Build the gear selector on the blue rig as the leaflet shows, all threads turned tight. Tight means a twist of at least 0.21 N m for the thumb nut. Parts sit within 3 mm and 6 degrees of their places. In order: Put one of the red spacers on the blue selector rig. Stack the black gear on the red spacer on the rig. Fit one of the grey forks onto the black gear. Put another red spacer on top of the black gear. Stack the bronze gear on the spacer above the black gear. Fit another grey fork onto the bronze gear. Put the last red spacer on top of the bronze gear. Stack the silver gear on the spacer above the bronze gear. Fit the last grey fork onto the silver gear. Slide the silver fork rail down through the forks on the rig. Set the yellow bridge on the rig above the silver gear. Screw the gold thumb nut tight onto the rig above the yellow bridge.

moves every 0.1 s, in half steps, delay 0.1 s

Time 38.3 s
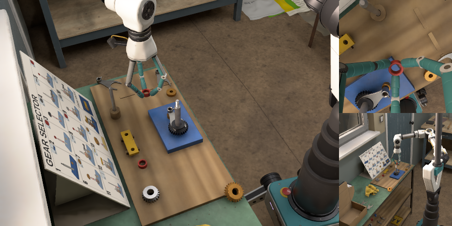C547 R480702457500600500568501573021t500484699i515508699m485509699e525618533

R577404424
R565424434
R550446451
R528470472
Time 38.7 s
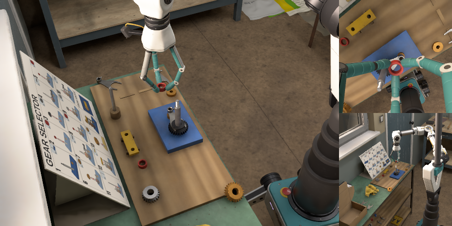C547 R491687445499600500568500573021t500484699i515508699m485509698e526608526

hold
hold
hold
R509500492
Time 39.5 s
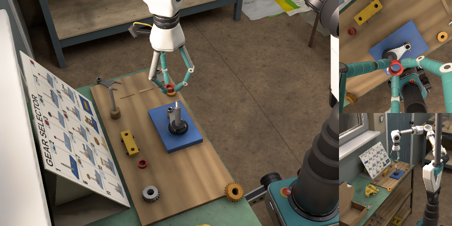C547 R497682439500600500568500573021t500484699i515508699m485509698e526606523

R522504479
R519512482501500502500
R516518484
R511526488
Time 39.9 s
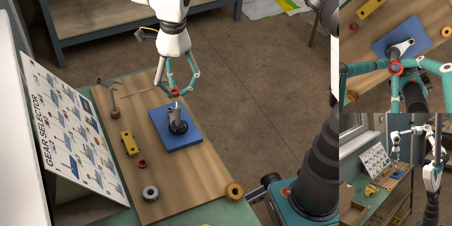C547 R500683436499600500568500573021t500484699i515508699m485508698e525605520

R508532494
R503542497e493516501
R502552499
R502562499
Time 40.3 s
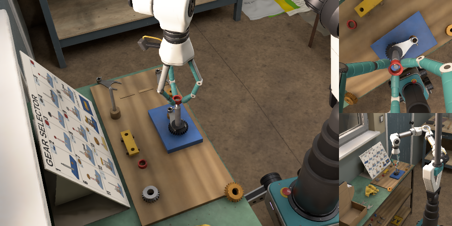C547 R501689434499600501568500573021t500484699i515508699m485508698e524607519

R503570497
R502576499
R502578499
R502566499
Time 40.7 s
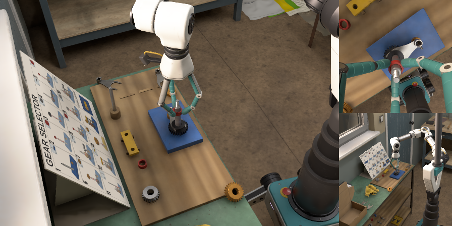C547 R501701434499600501568500573021t500484699i514509699m485508698e521612518

R503546497
R503524497
hold
hold
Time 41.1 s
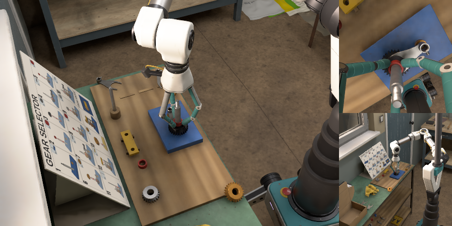C547 R501711434499600501568500573021t500484699i514509699m485508698e520617518

hold
R502498499t500506498i491493496m510496497
Rt500502499i497498499m503499499
Rt500499500i500501500m499500500
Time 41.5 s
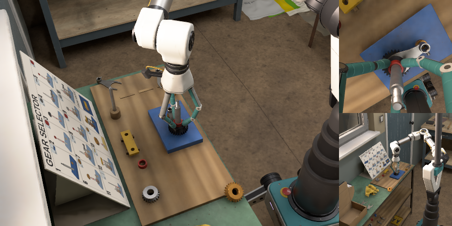C547 R501711434499600501568500573021t500484699i515509699m485509698e520617518

Rt500499500i501501500m499500500
Rt500498500i501501500m498500500
Ri501500500m499501500
R503494497t500498500i502501500m498501500
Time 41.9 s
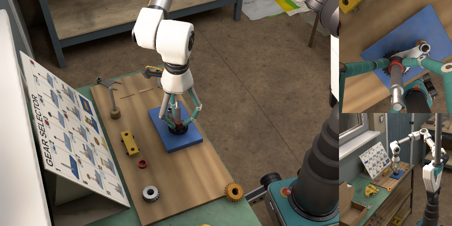C547 R501711434499600501568500573025t500482699i516510699m483510699e520617518

R503476497t500494500i505502500m496503500e505486503
R503450497
R502412499
R504382499
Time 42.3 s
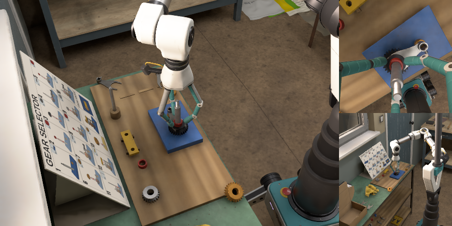C547 R501708434499600501568500573035t500476699i520512699m479512699e520614518

R505366496t500499501m499500501
R510372490503502500500t500496501i504502500m497502501e523446497
R520404473507502502500t500491500i508505500m492504500
R534446454511502504500t500488500i511506500m490506500
